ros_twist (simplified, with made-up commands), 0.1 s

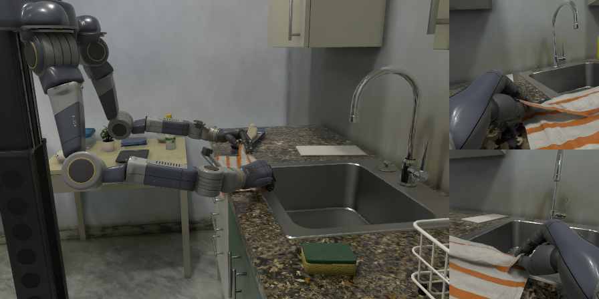R 624 -170 941, 39 67 -63, 85 -1 52, 0, tips 15 42 124, 22 50 126, 8 50 126, -13 47 122, -28 49 109. L 635 142 941, 45 -62 -65, -82 1 -57, 0, tips 12 -48 124, 22 -52 126, 2 -53 127, -12 -47 122, -28 -49 109. Base. Camera 380 -1194 1334, 12 95 -27, 99 -13 -1

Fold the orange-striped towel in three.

right_twist: {linear: {x: 0.022, y: -0.002, z: 0.000}, angular: {x: 0.00, y: 0.00, z: 0.00}}
right_gripper: {position: 0.001}
right_thumb: {thumb_x: 0.000, thumb_y: 0.000, thumb_z: 0.000}
right_index: {index_x: 0.000, index_y: 0.000, index_z: 0.000}
right_middle: {middle_x: 0.000, middle_y: 0.000, middle_z: 0.000}
right_ring: {ring_x: 0.000, ring_y: 0.000, ring_z: 0.000}
right_little: {little_x: 0.000, little_y: 0.000, little_z: 0.000}
left_twist: {linear: {x: 0.008, y: -0.001, z: -0.001}, angular: {x: 0.00, y: 0.00, z: 0.00}}
left_gripper: {position: 0.000}
left_thumb: {thumb_x: 0.000, thumb_y: 0.000, thumb_z: 0.000}
left_index: {index_x: 0.000, index_y: 0.000, index_z: 0.000}
left_middle: {middle_x: 0.000, middle_y: 0.000, middle_z: 0.000}
left_ring: {ring_x: 0.000, ring_y: 0.000, ring_z: 0.000}
left_little: {little_x: 0.000, little_y: 0.000, little_z: 0.000}
cmd_vel: {linear: {x: 0.000, y: 0.000}, angular: {z: 0.00}}
